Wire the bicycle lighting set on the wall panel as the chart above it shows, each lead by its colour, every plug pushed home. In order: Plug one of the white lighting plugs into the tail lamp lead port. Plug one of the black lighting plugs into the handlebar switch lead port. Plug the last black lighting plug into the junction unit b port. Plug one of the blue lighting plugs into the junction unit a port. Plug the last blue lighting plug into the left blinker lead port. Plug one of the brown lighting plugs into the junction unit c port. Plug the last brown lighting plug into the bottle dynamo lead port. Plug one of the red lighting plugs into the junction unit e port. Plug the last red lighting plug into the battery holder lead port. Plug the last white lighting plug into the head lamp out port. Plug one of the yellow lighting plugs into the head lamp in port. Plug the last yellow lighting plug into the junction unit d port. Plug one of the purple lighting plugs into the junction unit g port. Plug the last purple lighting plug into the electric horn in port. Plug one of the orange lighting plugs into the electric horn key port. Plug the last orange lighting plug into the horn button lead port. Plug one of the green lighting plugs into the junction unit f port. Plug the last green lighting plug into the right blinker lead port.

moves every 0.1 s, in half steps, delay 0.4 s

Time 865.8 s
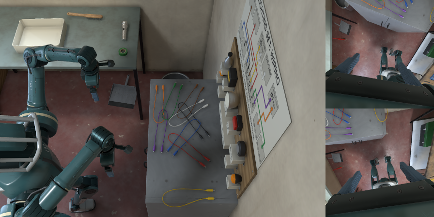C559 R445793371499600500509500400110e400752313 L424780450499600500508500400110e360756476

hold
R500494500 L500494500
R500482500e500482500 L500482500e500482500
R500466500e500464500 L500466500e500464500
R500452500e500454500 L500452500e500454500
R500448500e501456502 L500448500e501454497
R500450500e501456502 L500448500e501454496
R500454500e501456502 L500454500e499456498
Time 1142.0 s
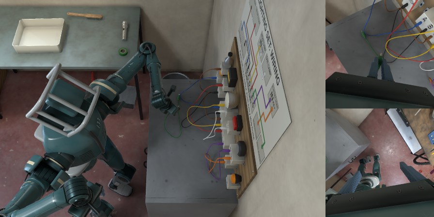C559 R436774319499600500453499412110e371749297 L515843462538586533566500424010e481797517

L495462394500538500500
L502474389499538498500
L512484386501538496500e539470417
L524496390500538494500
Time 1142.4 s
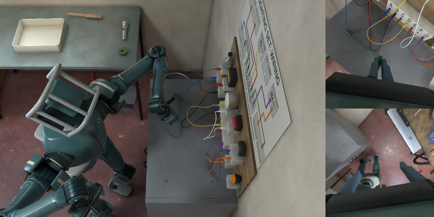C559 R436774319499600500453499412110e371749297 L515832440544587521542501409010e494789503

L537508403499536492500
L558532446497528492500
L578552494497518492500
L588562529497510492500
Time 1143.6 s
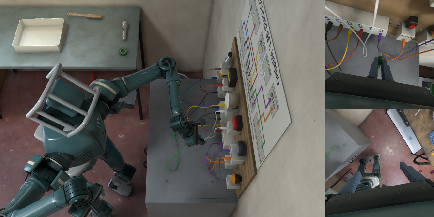C559 R436774319500600500453500412110e371749297 L551847419557582500500500400010e502793491

L518510528
L507512532
L501514529
L501516521
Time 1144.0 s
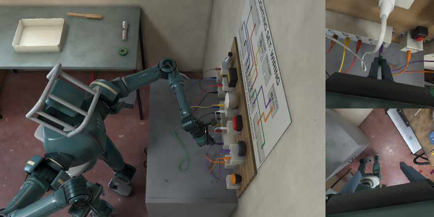C559 R436774319500600500453500412110e371749297 L561851422557582500500500400010e502795491

L500516513
L499510504
L501504502
L500502500
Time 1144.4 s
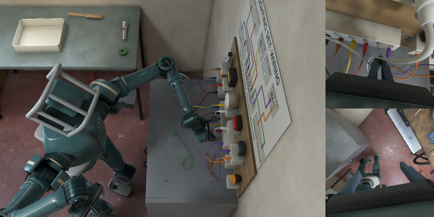C559 R436774319500600500453500412110e371749297 L562853428557582500500500400010e501796494

hold
hold
hold
L510498505
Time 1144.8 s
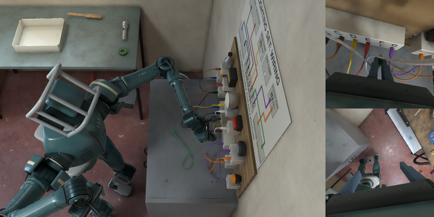C559 R436774319500600500453500412110e371749297 L562855429557582500500500400010e500797495

L520496510
L524498509
L522500503
L521500499
L523500499
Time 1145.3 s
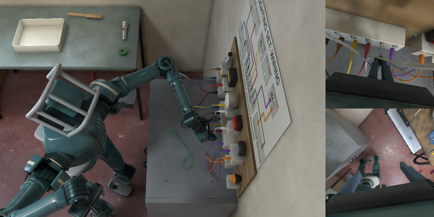C559 R436774319500600500453500412110e371749297 L564855430557582500500500400010e500797495

L527500499
L532500500
L529500499
hold
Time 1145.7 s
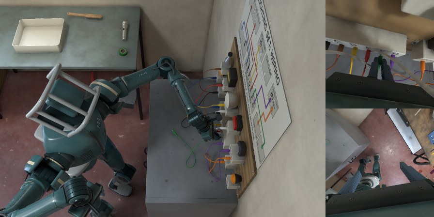C559 R436774319500600500453500412110e371749297 L568855430556583500500500400010e501798494

hold
L509500501
L501500502500500494512e496496508
L498500501e498496505
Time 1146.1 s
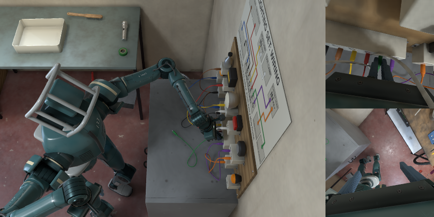C559 R435774319500600500453500412110e371749297 L570855430555584501500500400010e502798493

Le499498503
hold
L496496499
L477488501500502500500
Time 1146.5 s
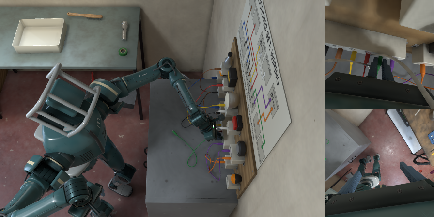C559 R436774319499600500453499412110e371749296 L570855430557582501501501400022e501797493

L450474502500504500500
L421458504500512500500
L401448502500524500503
L393452503500542500500
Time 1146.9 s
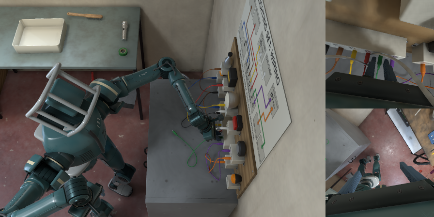C559 R436774319499600500453500412110e371749296 L569855430557582501500501400022e501797494

L395464502500558500504
L403472499500566500500
L413478500501568502500
L430484499500570500500
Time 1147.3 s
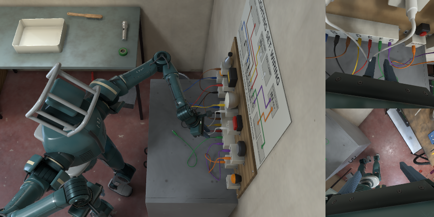C559 R436774319499600500453500412110e371749296 L552846430557582493487500401025e496796502

L445488500500570500500
L456492502500568500500
L465492503500568500500
L468494505500568500500
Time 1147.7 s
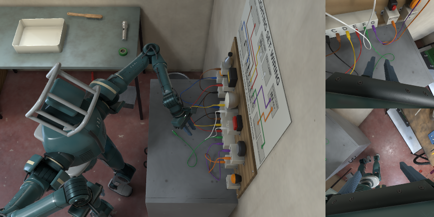C559 R436774319499600500453500412110e371749296 L531840430545582465439501421027e480797518

L468494507500568500500
L469496508500568500500
L467496509500568500500
L467496509500568500500
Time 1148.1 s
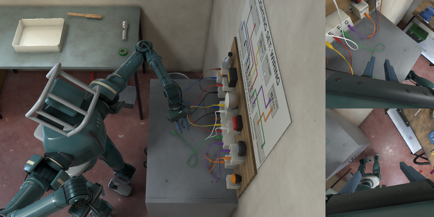C559 R436774319500600500453500412110e371749296 L523838430523582448408500460027e473798523

L468496511502568499500
L468496513501568497500
L470498512499568498500
L475504513500568500500
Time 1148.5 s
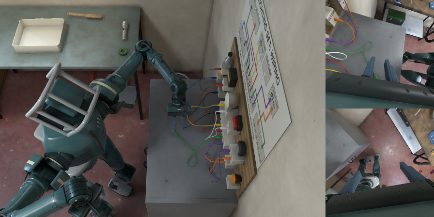C559 R436774319500600500453500412110e371749296 L516837431495582443400499508027e474798522

Re501500502 L482512515502568499500e540488467
L490520514502568499500
L494522515500568500500
L497528516500568500500
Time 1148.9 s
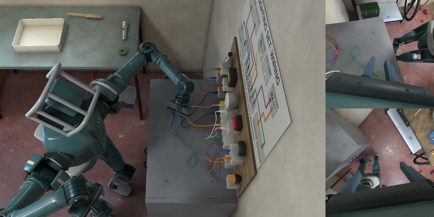C559 R436774319500600500453500412110e371749296 L509837434468582452416500555027e480798518

L499526517500568500500
L501526516502568499500e540494450
L501526516502568499500e535496454
L503528516499568498500e531500456
